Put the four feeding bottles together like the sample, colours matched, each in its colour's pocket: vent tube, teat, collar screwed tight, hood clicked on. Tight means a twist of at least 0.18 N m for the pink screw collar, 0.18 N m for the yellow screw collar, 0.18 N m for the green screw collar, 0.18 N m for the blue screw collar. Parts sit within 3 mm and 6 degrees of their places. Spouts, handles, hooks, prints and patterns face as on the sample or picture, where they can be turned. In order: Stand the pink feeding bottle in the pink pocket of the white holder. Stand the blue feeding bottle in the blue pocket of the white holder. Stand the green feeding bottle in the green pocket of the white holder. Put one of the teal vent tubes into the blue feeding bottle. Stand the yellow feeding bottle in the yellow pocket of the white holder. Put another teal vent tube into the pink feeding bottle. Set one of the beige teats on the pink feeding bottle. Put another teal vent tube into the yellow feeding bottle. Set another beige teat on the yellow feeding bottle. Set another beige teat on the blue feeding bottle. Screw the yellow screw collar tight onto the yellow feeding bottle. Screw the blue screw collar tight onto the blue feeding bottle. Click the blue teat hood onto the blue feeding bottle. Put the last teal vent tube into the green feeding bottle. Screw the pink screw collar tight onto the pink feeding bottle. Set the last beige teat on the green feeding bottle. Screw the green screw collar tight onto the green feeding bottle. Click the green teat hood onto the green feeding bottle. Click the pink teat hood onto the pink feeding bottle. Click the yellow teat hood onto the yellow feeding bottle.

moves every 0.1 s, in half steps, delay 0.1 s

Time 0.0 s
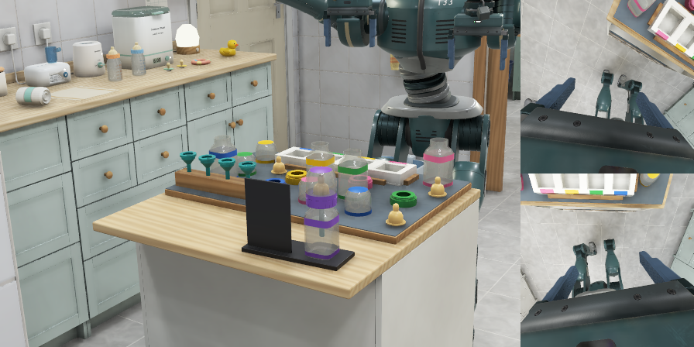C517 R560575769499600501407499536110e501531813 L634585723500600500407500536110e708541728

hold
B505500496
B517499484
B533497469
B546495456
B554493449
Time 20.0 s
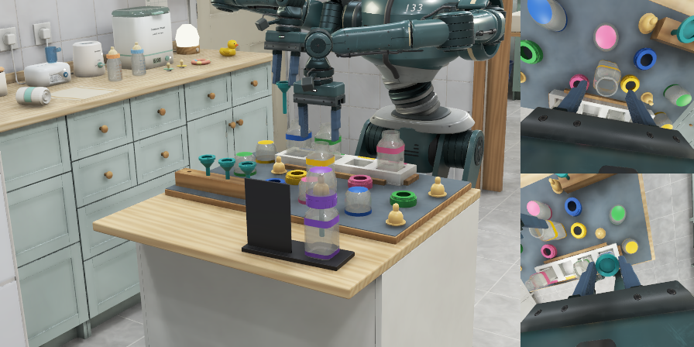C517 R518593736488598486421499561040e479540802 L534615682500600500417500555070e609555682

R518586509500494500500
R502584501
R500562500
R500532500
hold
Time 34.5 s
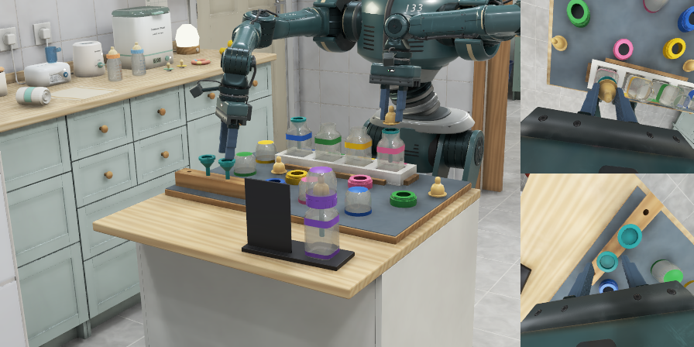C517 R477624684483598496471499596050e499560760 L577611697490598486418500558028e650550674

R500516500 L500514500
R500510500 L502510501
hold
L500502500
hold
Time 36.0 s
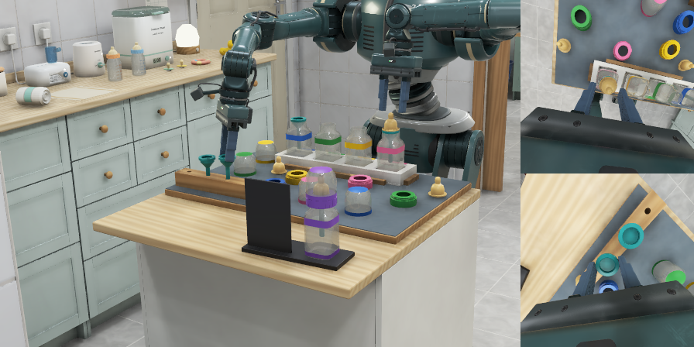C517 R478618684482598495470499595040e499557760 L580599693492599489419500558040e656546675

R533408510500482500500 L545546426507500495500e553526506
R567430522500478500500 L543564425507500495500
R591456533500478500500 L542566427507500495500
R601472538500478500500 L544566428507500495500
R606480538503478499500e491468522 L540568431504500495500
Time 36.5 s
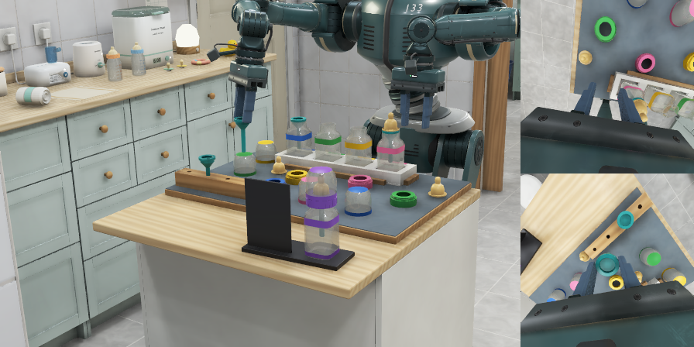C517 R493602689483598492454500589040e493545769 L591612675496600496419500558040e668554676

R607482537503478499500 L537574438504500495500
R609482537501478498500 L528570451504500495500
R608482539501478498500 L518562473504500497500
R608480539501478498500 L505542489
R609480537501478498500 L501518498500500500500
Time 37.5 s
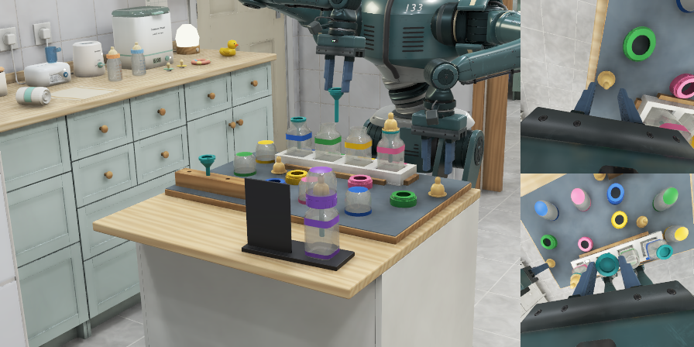C517 R550593709488598487423499564040e502533765 L599631663500600500419500558040e671561677

R541574516501490498500
R510592503501496498500
R500580500
R500550500
R500520500
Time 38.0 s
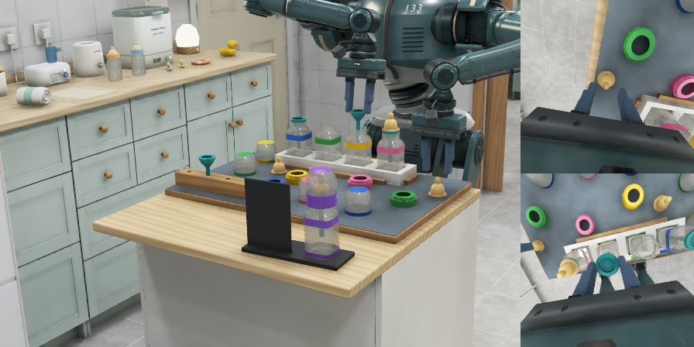C517 R558611712489599487419499558040e503542760 L599631663500600500419500558040e671561677

hold
hold
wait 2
R498510499 L502522501
R499520497498500499500 L502544501
R501524498 L502546501e490512497
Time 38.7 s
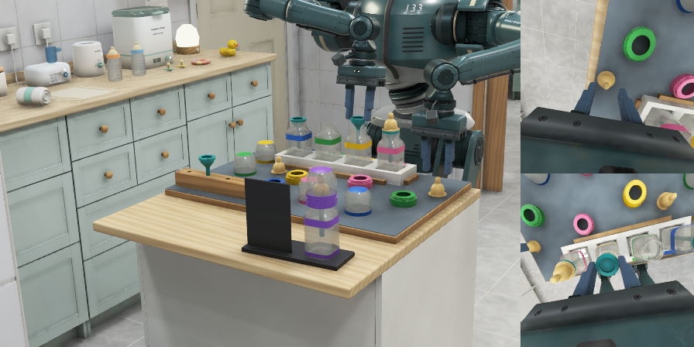C517 R557614712489598486419499558040e503543760 L599636663500600500419500558040e670563677

R500520500 L500534500e496504498
R500514500 L500526500
R500510500500500500510 L500524500
L500518500
L500512500
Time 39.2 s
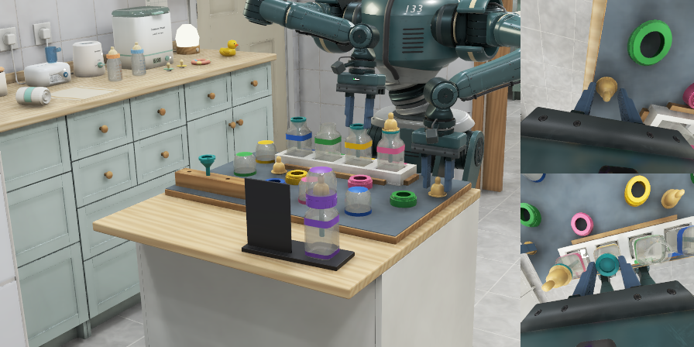C517 R557617712490598486419500558046e503545759 L599643663500600500419500558040e669565676

hold
hold
L500500500500500500484
hold
hold
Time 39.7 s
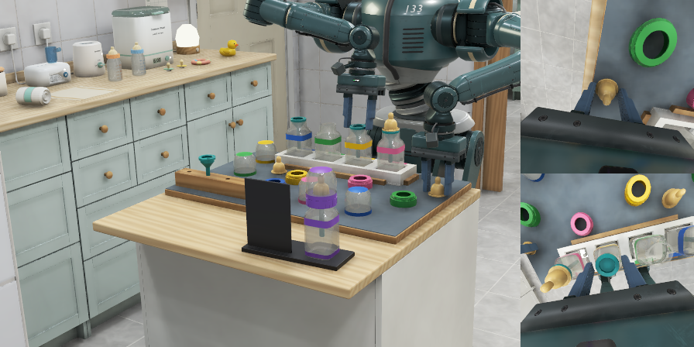C517 R557617712490598486419500558050e503545759 L599644663500600500419500558032e669565676

hold
R500494500500500500492
R500472500
R499446502503500499500e497468512
R489424504505500498500e492458521
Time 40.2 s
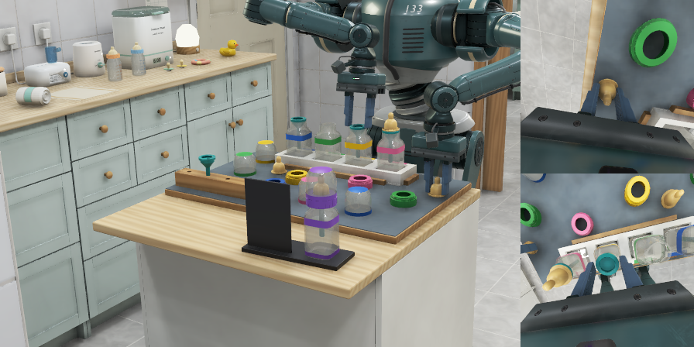C517 R557613712490598486419500558042e503542760 L599644663500600500419500558028e669565676

R473420505506500496500 L500496500
R446454507506500496500 L499470502
R420500510506500496500 L496436503
R407534513506500496500 L489412513
R409550513506500496500 L479402525
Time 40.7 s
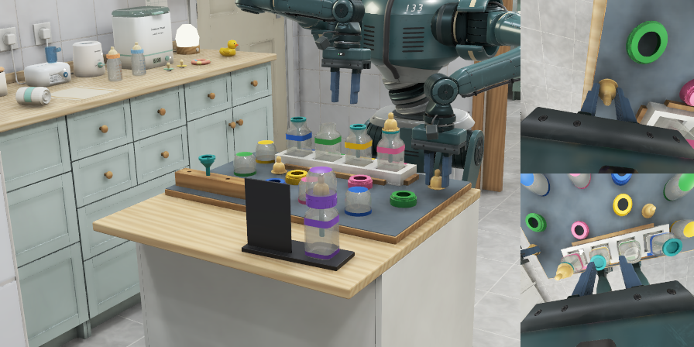C517 R544603714493599491419499558042e493541771 L599635663500600500419500558028e670561677

R412554511506500496500 L466406541
R412554511504500495500 L455416556
R412554511504500495500 L448428566501500498500
R414554512505500498500e474526539 L444432569e440464491
R421558511505500498500 L443434570e434458494
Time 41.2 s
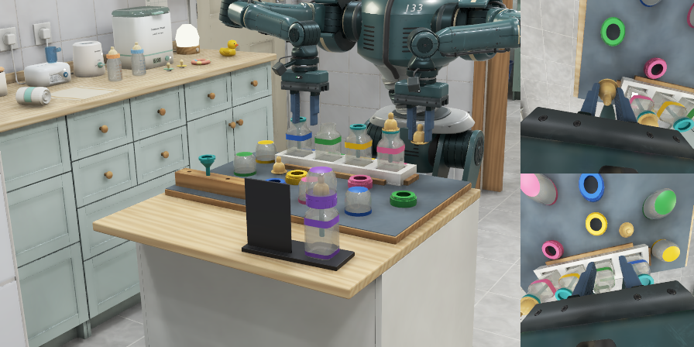C517 R519619717498600497419500558042e483550782 L586610679501600500419501558028e660552675

R430562510505500498500 L443434570
R454560507504500497500 L443436570
R479548503503500499500 L442436569
R493528501 L442436569
L443442570
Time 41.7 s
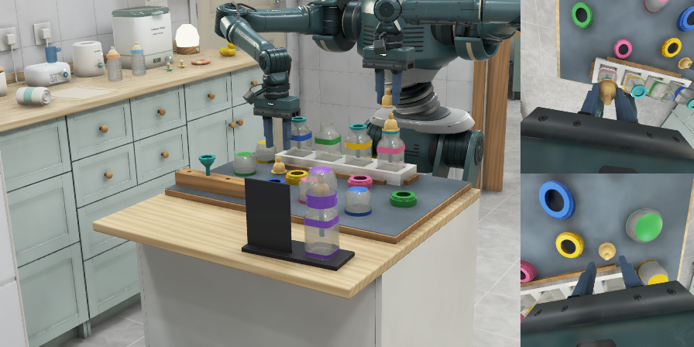C517 R508631719499600501419499558042e481557785 L572594696500600500419500558028e641542676

L443474570e427470518
L449514564e429488517
L467560540e454520504
L486590515e478540494
L499588502
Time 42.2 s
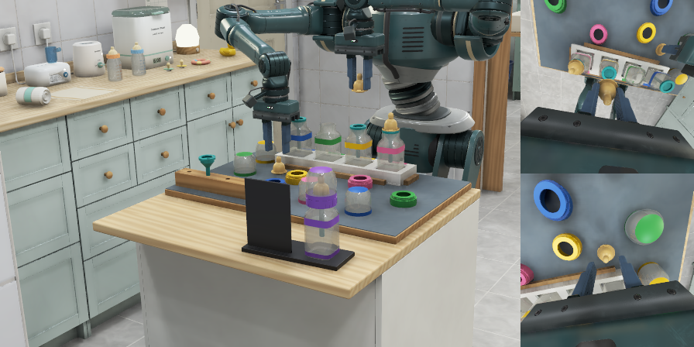C517 R508632719499600501419499558042e481557785 L559599710500600500419500558028e627542678

L502566501
L500534500
L500512500
hold
hold
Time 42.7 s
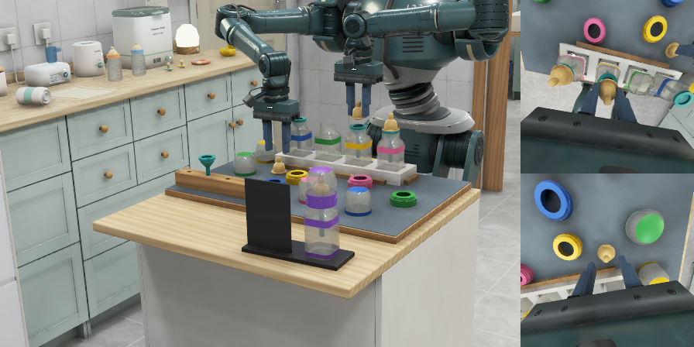C517 R508632719499600501419499558042e481557785 L560609711500600500419500558028e626547677

R501524498 L500508500
R501544498 L499516502503500499500
R501546498 L499522502
R500534500 L500520500
R500528500 L500516500
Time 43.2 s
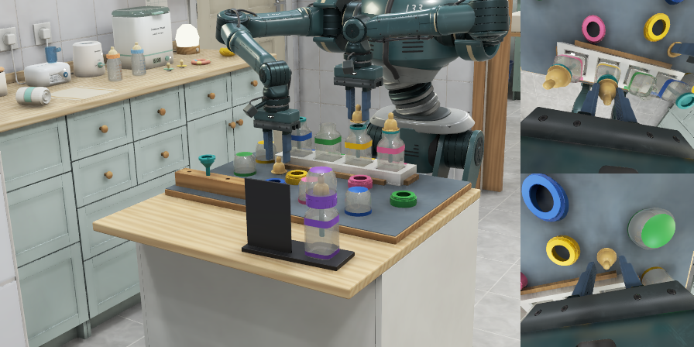C517 R508639719499600501419499558042e482562784 L559612711501600501419500558028e626549677

R500526500 L500510500500500500512
R500518500
R500510500
R500504500
hold
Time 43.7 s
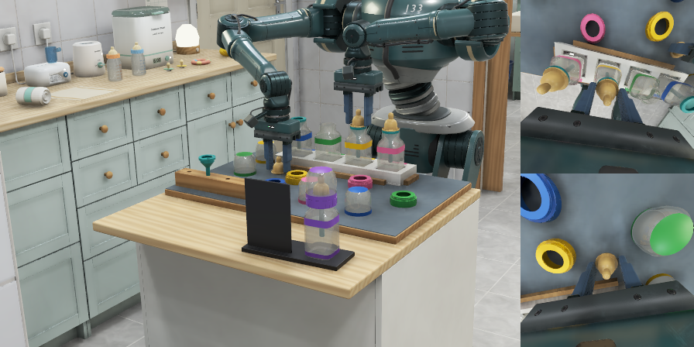C517 R508644719499600501418499558042e482564783 L560614711501600501419500558040e625550677

R500500500500500500483
hold
hold
hold
hold
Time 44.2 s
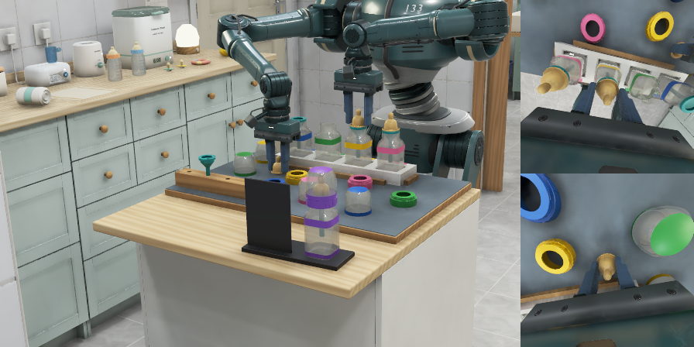C517 R508644719499600501418499558028e482564783 L560614711501600501419500558040e625550676

hold
L500496500
L500476500500498500500
L499456497498496499530
L494450486498484499500
R500496500 L485458471500474500500
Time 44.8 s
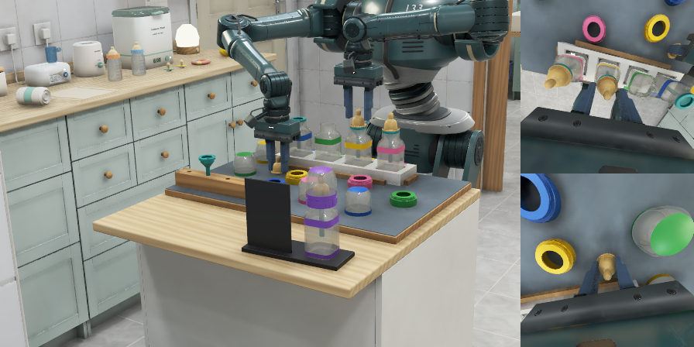C517 R508644719499600501418499558028e482564783 L559608710501600501417500556040e626546677

R502470501 L479480452500468500500
R503436504e495462511 L475500441500466500500e497496501
R509410513 L473512440500466500500
R515398523 L473516442499468502500
R524398534 L481526457497476501500
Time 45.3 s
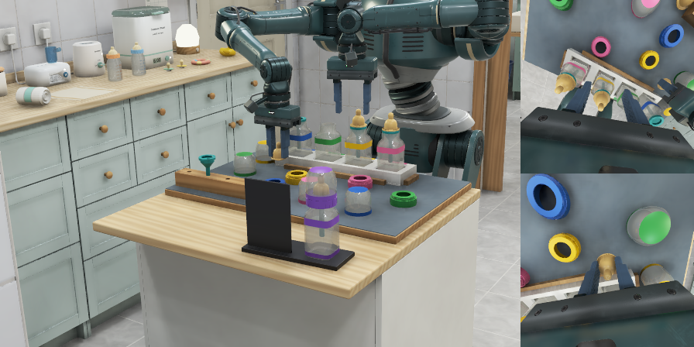C517 R510627722499600500419499558028e481555787 L553606695500600501404500526069e625546677

R531400542 L488530474498480499500
R534402548 L495522491500464500500
R536410549e500452531 L499508497500444500500
R539440552 L500500500500426500500
R537476552 L500498500500412500500
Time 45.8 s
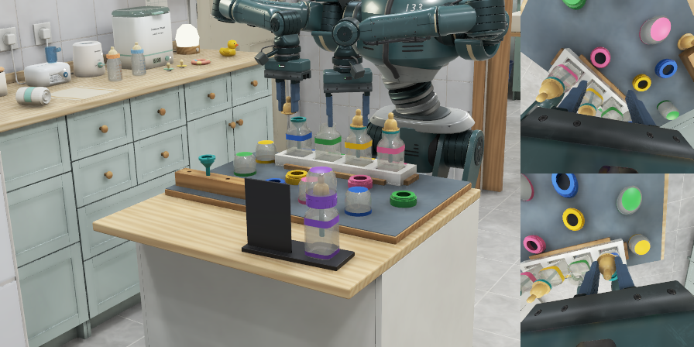C517 R518604732499600500419499558028e480543796 L551610692501600500400501492070e624547677

R524516534 L499500502500406500500e501484503
R507540512 L500500500500406500500
R502534501 L500500500500406500500
R500514500 L500500500500406500500
L500500500500416500500
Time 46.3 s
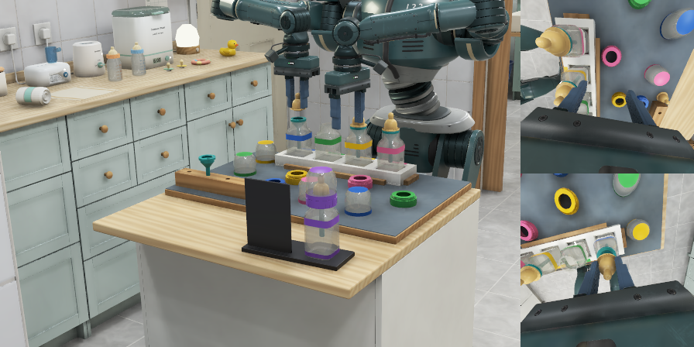C517 R523609738499600501419499558028e479545797 L551610692500600501441500420070e624544678

R500500500 L500500500500432500500
L500500500500460500500
hold
hold
hold
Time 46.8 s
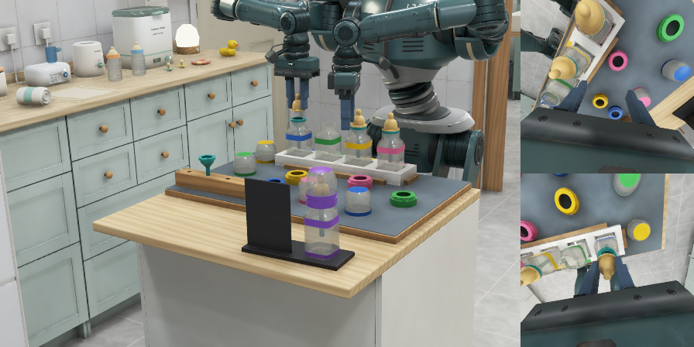C517 R523609738499600501419499558028e479545797 L551610692500600500478500403070e624544678

R499510497 L485512504500486500500
R499520497 L470522507500470500500
R499524497 L463526508501462498500
R500520500 L463524507500462500500
R500514500 L465524507500464500500
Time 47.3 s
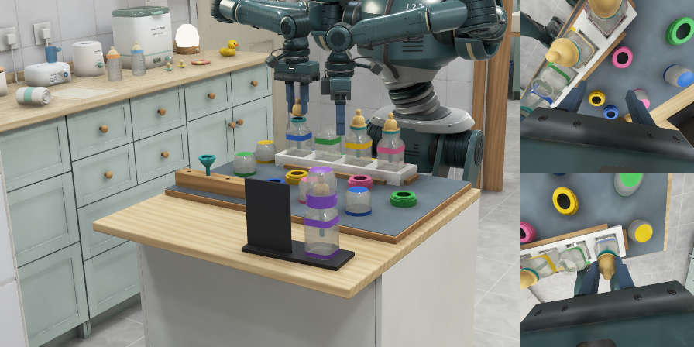C517 R523613738499600501419499558028e479547796 L544615693500600500502500400070e617546680

R500510500501500498512 L464526509500464500500
L463526508500462500500e460506518
R500502500 L463524508500462500500
L463524508500464500500
R500494500 L465526507500464500500
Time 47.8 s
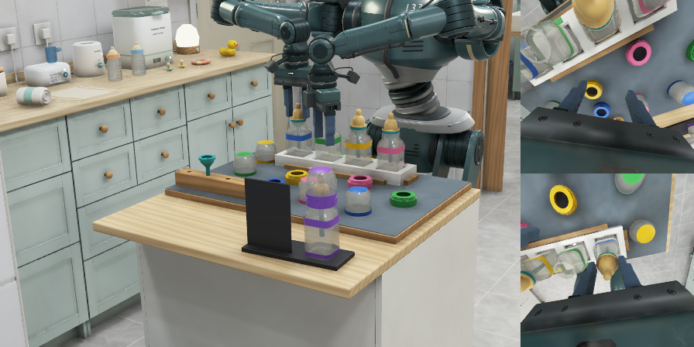C517 R523614738500600501419499558040e479548796 L534621696501600501536500407070e606549685

R500468500 L465526507499462502500
R493440501499500502530 L464524509499462502500
R462430506 L464524509500464500500
R432440507e493482550 L463526507500464500500
R429466508e494492544 L468532507500462500500
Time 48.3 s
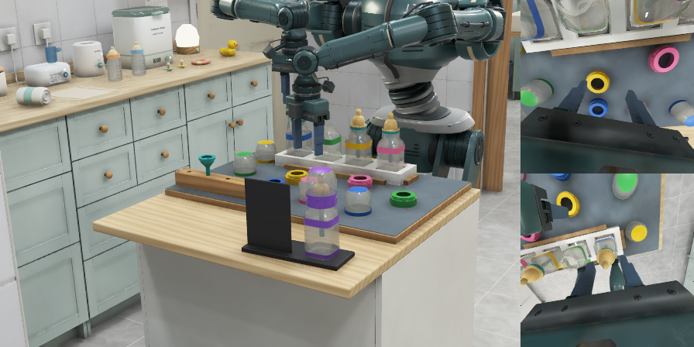C517 R517603738499600501419499558053e478544803 L526628697500600501563500422070e597554691

R448492506e496502527 L475536506500464500500
R474502503e497502514 L485538504500472500500
L490536502500480500500
L496522500499488502500
hold
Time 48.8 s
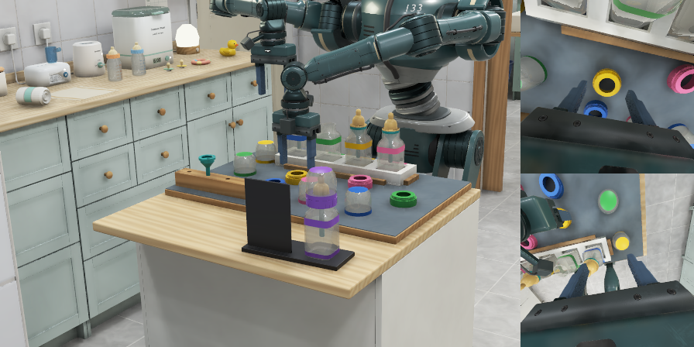C517 R508600739500600501419499558070e477544807 L521637698500600501581500442070e592560694

hold
hold
L502516501
L502532501
L502536501
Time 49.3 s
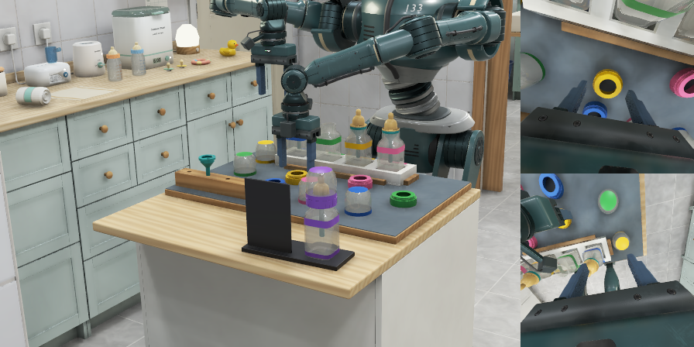C517 R508600739499600501419499558070e477544807 L521639698500600500582500442070e592562694

L502530501
L501520503
L499512502
hold
hold
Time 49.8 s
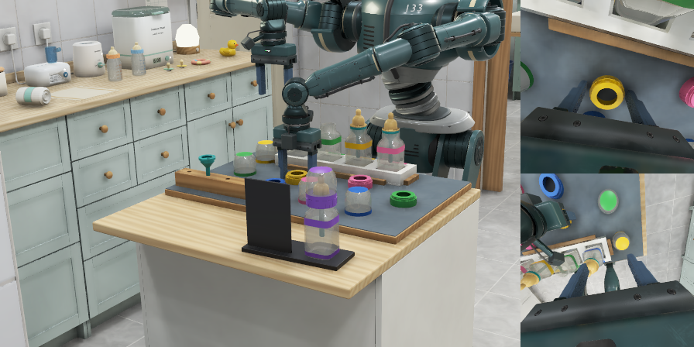C517 R508600739499600501419499558070e477544807 L521645699500600500582500442070e592565695

L500500500500500500482
hold
hold
hold
L500494500
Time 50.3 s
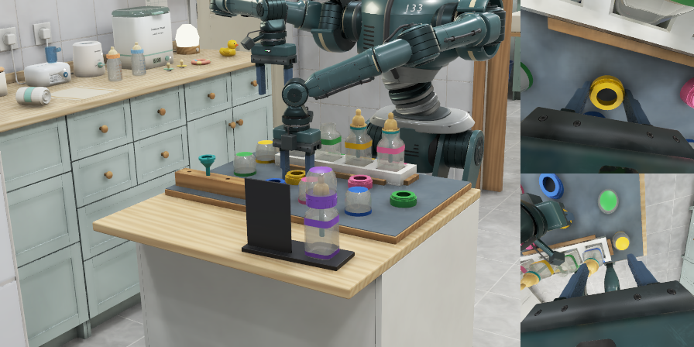C517 R508600739499600501419499558070e477544807 L521645699500600500582500442056e592565695

L504470500
L508442502
R500500500 L525420508
L545410513
L559410516501500498500
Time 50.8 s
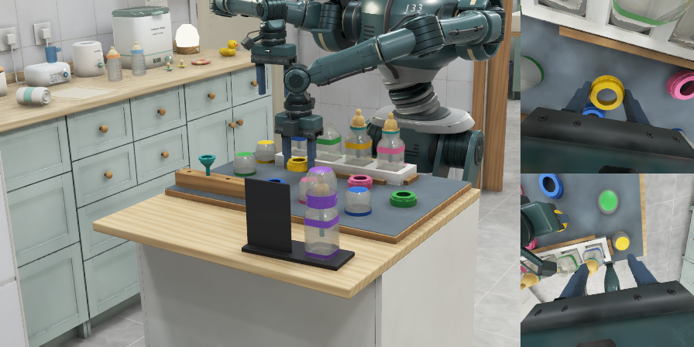C517 R508600739500600501419499558070e477544807 L526629700499600500582501442056e598553690

R500502496 L566414519
R499514475 L568416520
R499528453 L570416521
R497540429 L570418521e562440488
R497546416 L570420521
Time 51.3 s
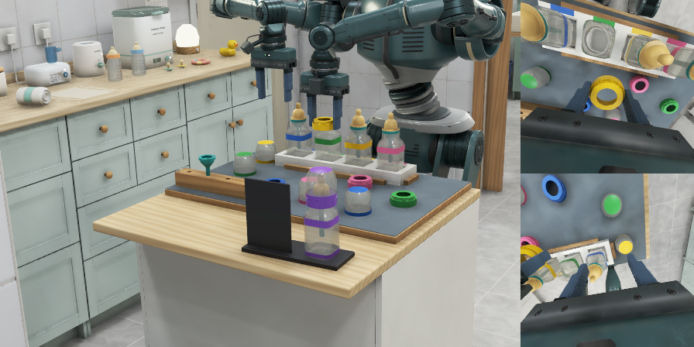C517 R508604733499600501419499558070e479545798 L542609705499600500582500442056e614537684

R495550411 L574426523
R495552411 L574446521
R496552409498500499500 L555506516
R496552409 L531564509
R494552408 L512580503
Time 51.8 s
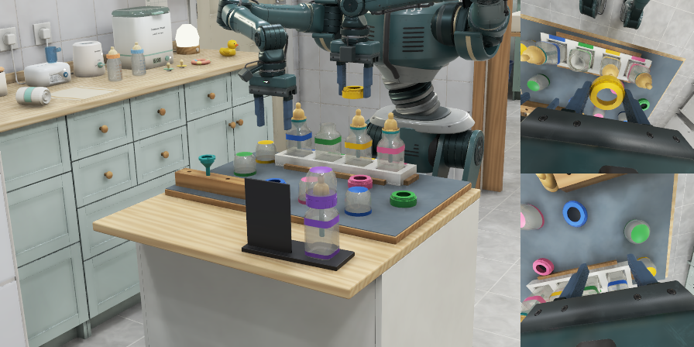C517 R506618709500600501419499558070e486553777 L559600710500600500582500442056e627532681

R495554411 L504562502
R496556418 L501534503
R496560427
R497558452
R498550477
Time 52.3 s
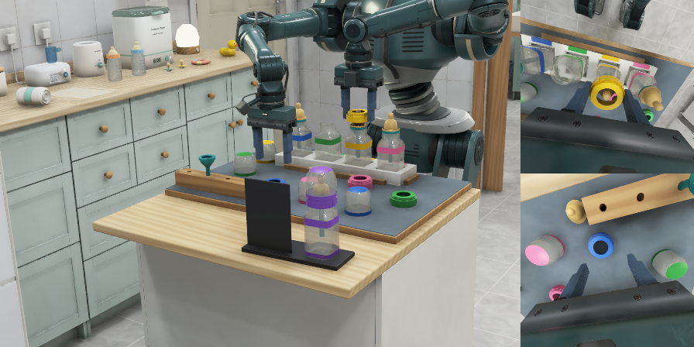C517 R505633688500600501419499558070e500564759 L560611711500600500582500442056e625536680

R498528495
R501510498
R498500499
hold
hold
hold
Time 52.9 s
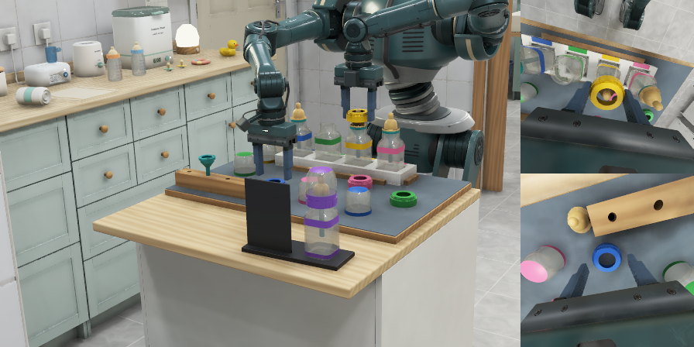C517 R505638686499600501418499558070e501566758 L559611711500600500582500442056e625536680

L500506500
L502512501
L501518503
L499520502
L500520500
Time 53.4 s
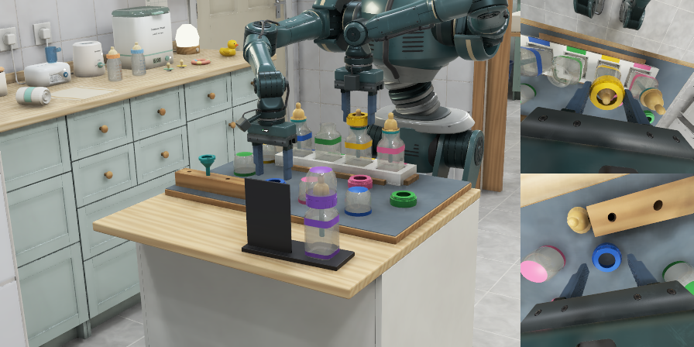C517 R505638686499600501418499558070e501566758 L560614711500600500581500442056e624538680

L500518500
L500514500
L500508500500506500500
L500504500500530500500e497500501
L500504500500558500500
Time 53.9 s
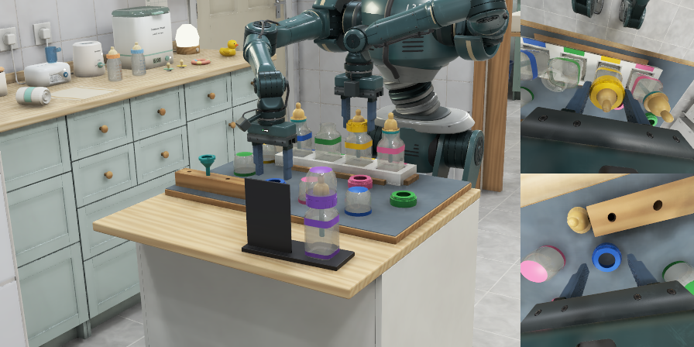C517 R505638686499600501418499558070e501566758 L560617711500600500576500435056e624539679

L500504500500582500500
L500504500500598500500
L500504500500604500500
L500504500500604500500e502512496
L498504499502604501500
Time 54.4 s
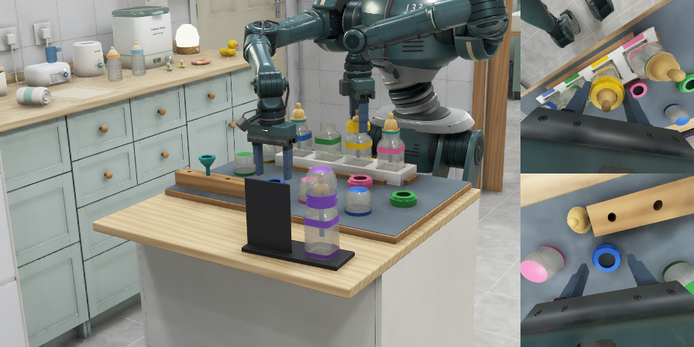C517 R505638686499600501418499558070e501566758 L560617711501600500501500400056e624542678

L498504499502606501500
L499504502501606503500
L499504502501606503500e501508498
L499504502500606500500
L499504502500606500500
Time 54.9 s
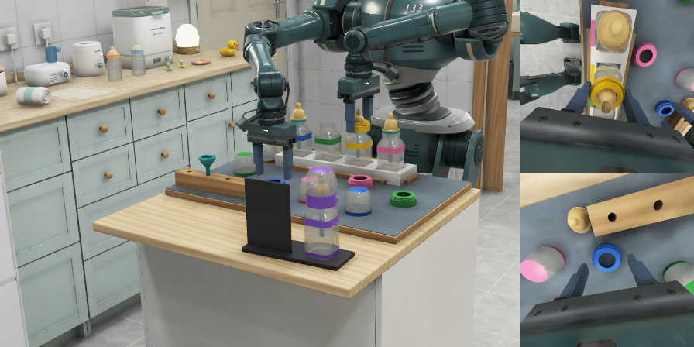C517 R505638686499600501418499558070e501566758 L560617710500600500419500441056e624545678

L499504502502604501500
L499504502502604501500
L499504502502606501500
L499504502500606500500e501506498
L499504502502606501500
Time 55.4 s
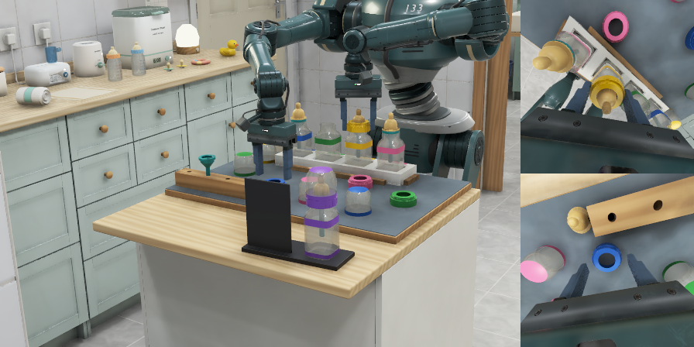C517 R505638686499600501418499558070e501566758 L560617710501600500409501541056e625548677

L499502502502606501500
L499502502501604503500
L501502503501604503500e500504500
L499504502502606501500
L499504502502604501500
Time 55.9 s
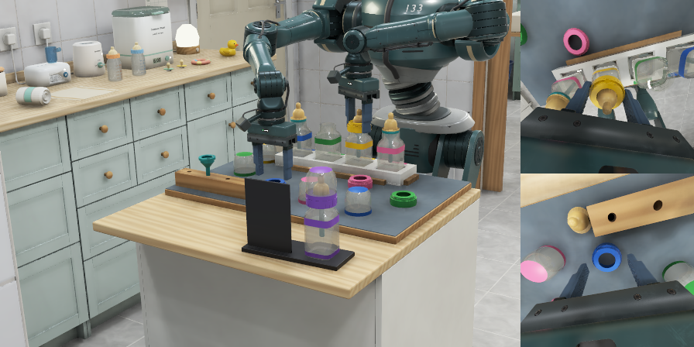C517 R505638686499600501418499558070e501566758 L559618710501600500481500598056e625550677

L499502502502592501500
L501502503502574501510
L501502503502544501500
hold
hold
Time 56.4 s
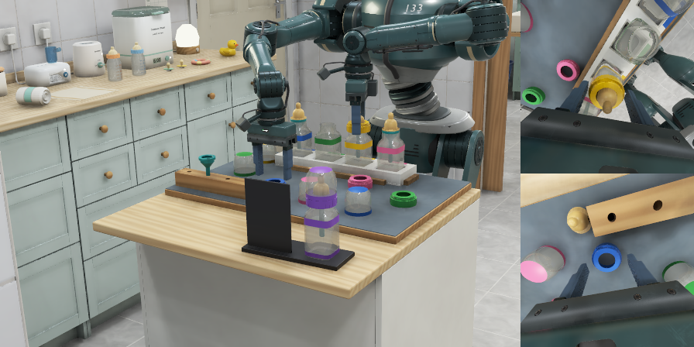C517 R505638686499600501418499558070e501566759 L560618711500600500526500597066e625552676

hold
hold
L500500500500470500500
L500500500500438500500
L500500500500414500500e499488502
L500500500500400500500
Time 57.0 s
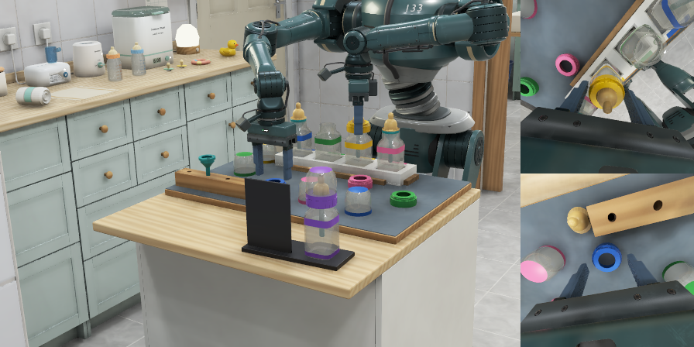C517 R505638686499600501418499558070e501566758 L560618711500600500487500599066e625551676

L500500500501396498500
L500500500501394498500
L500500500500394500500
L500500500500394500500e496488505
L500500500500394500500
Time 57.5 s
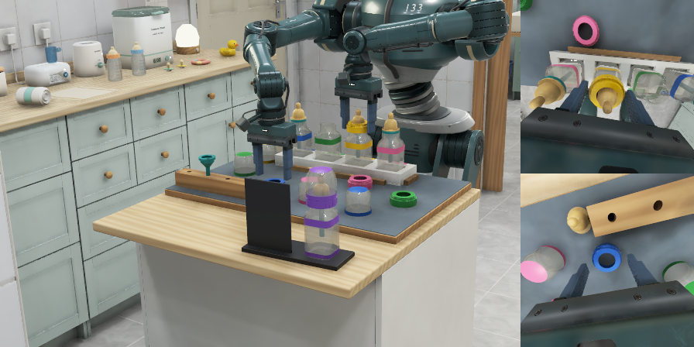C517 R505638686499600501418499558070e501566758 L560618711500600500416500554066e625549677

L500500500500394500500
L500500500501394498500
L500500500501394498500e499490502
L500500500500394500500
L500500500500396500500
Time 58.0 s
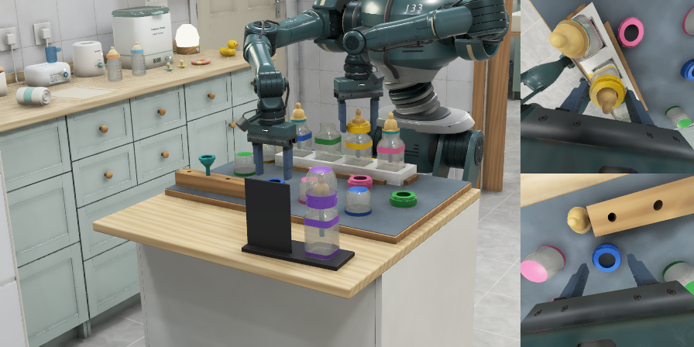C517 R505638686499600501418499558070e501566758 L559618711500600500408501460066e624546677

L500500500500394500500e498486504
L500500500500394500500
L500500500500394500500
L500500500501394498500
L500500500501394498500
